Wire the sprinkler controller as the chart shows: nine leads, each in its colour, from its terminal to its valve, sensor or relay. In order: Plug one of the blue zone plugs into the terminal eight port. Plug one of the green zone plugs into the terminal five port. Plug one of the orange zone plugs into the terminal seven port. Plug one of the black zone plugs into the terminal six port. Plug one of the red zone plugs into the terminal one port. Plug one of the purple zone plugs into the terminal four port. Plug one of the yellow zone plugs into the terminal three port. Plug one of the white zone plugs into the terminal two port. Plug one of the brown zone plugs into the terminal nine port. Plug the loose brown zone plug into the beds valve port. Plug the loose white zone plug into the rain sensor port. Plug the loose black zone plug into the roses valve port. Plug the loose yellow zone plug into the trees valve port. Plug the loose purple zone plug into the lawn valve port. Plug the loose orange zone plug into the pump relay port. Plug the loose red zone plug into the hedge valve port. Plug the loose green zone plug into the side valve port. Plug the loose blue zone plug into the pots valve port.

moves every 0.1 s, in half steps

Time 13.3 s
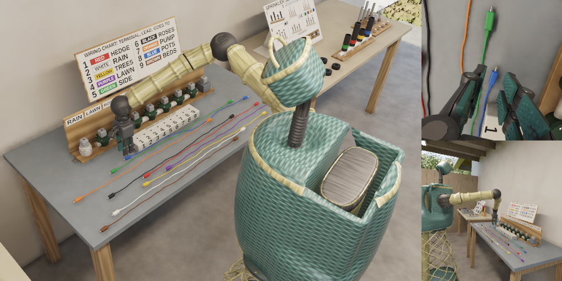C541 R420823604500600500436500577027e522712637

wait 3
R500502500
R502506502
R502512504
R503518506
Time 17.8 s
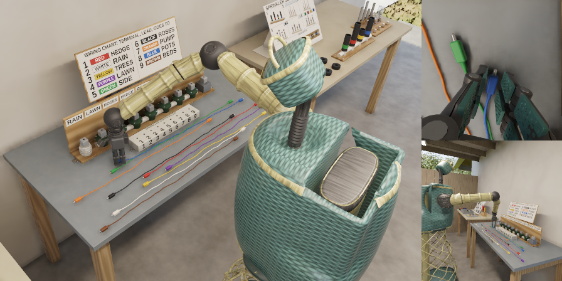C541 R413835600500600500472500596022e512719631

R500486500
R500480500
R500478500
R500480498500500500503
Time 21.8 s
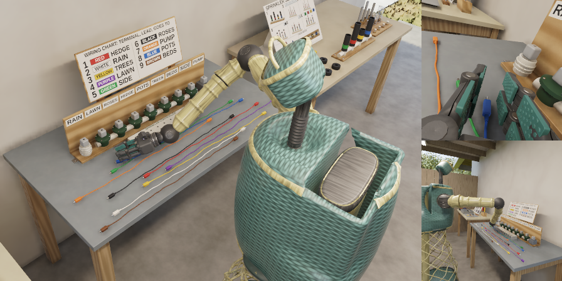C541 R415826599408531476475500597028e553735657

hold
hold
hold
R500502500
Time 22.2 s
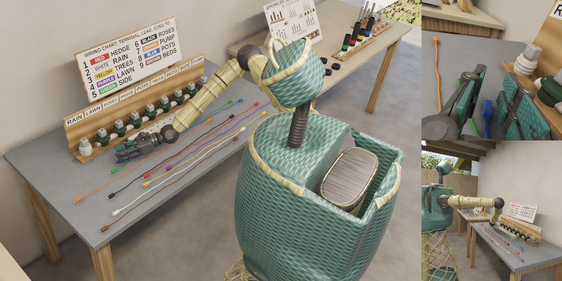C541 R415826599408531476475500597028e552734657

R500506502500498500500
R501512506
R503516508500498500500
R503518508500496500500
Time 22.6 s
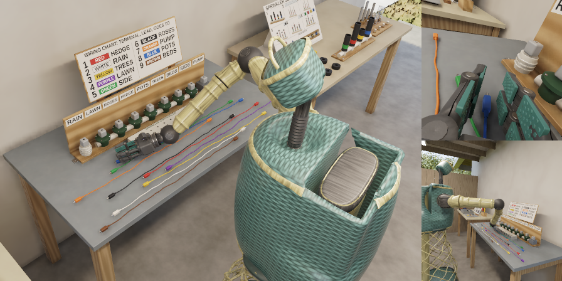C541 R416828600408531475473500596028e553737657

R503520508
R503520506
R500516502
R500510498
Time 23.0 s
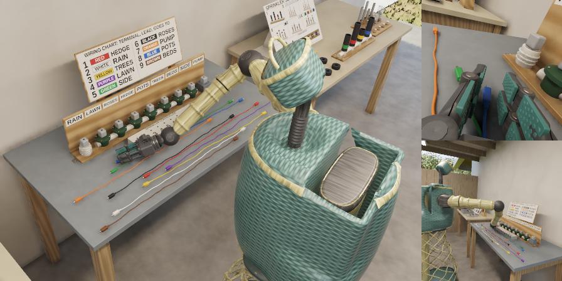C541 R416832601409531474472500596028e555742658

R500506498
hold
hold
R500500500500500500472
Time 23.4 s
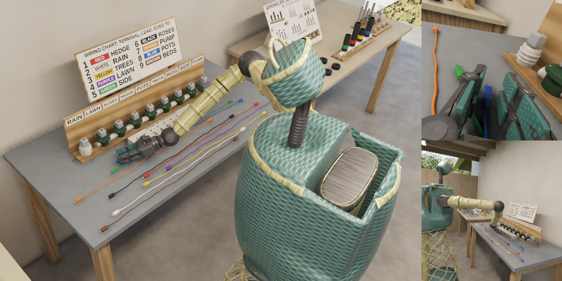C541 R416833601409531474472500596028e555742657

hold
hold
hold
R500498498
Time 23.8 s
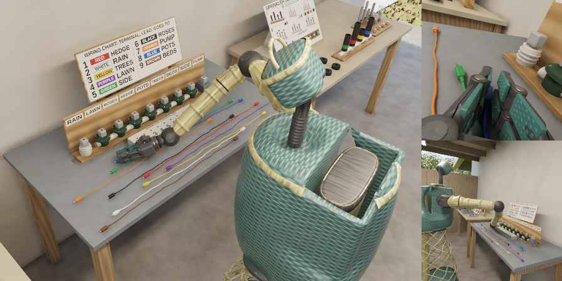C541 R416833602409531474472500596012e555743658

hold
hold
hold
R502492502
R504480504500498502500
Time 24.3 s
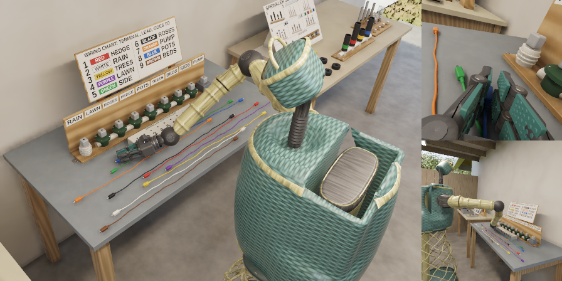C541 R416832602409531474472500596012e555742658

R511460511500494504500
R516444520499492508500
R523436530497490510500
R530438537495488511500
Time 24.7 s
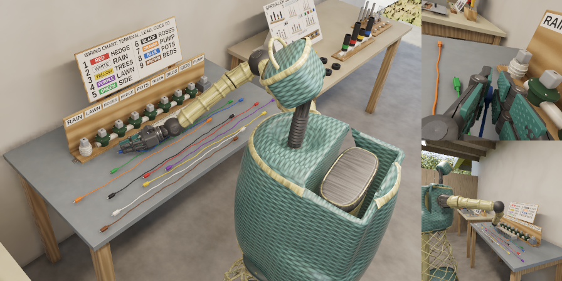C541 R420820607409525468467500594012e566743661

R537438545495488511500e570484515
R541438552495488511500e547438509
R546440556497488506500e530412503
R546452558502488498500
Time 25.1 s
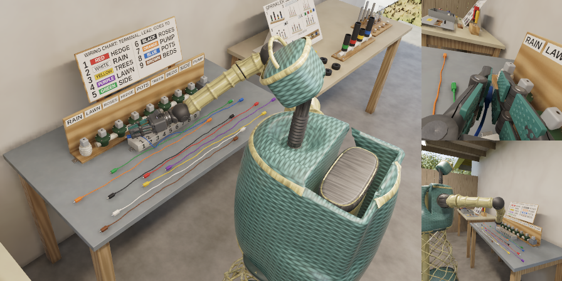C541 R429808618410519460459500591012e578733663

R544458558505492489500
R539466552510496477500e521400490
R535474547515498468500e510394483
R532478543517500466500e493380473
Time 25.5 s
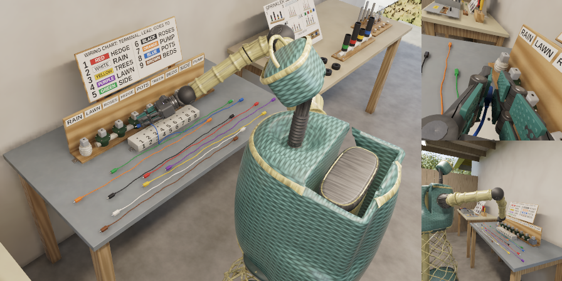C541 R437802628415533459456500590012e583713661

R532482543517500466500e476368460
R533484545519500464500e456356444
R533484547518500462500e434346426
R533484549518502462500e417348410
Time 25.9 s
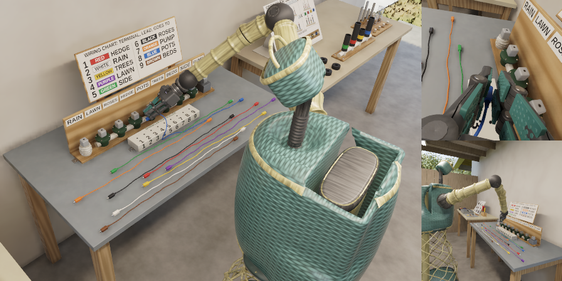C541 R444798637426557464456500590012e576685651

R535486549518502462500e405360397
R535488549520500462500e399382392
R535490551520500462500e395402390
R535494551518502462500
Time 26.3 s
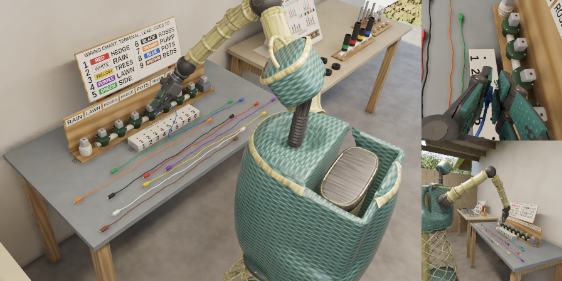C541 R453796649447581475457500590012e557661631

R533496551518502462500
R535498551518500462500
R535502551518500462500
R535506549518502462500
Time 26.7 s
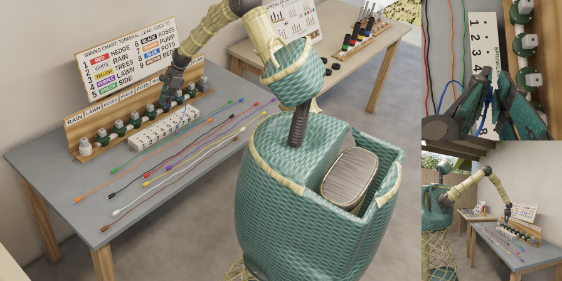C541 R461796660470594486458501591012e536653611

R535510549519502464500
R533514549519500464500
R533520547518500462500
R529526545518502462500
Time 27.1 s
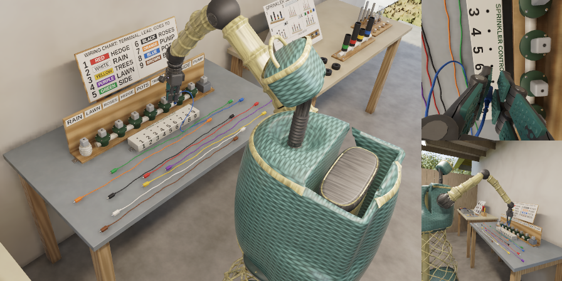C541 R469800670496600498458500591012e517658597

R526532540519502464500
R524538536517500464500
R521542532517500466500
R515542525513500473500
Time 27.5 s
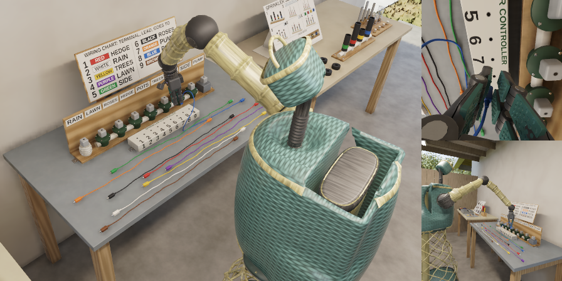C541 R474808678520598509459500591012e499673588

R510538517510500479500
R507528509507500487500
R502518504
hold
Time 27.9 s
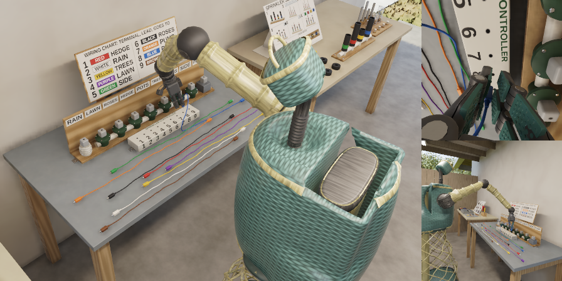C541 R475814680528595512459500591012e492682586

R500502498
R500500498
R502500500
hold
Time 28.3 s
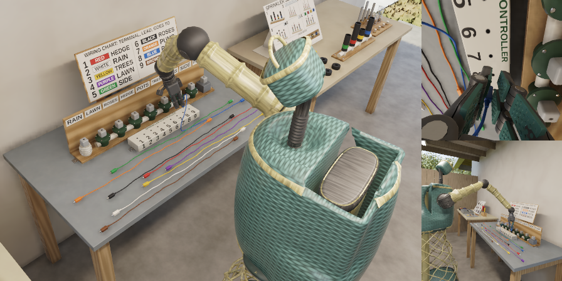C541 R475814680528595512459500591012e492682586

hold
hold
hold
hold
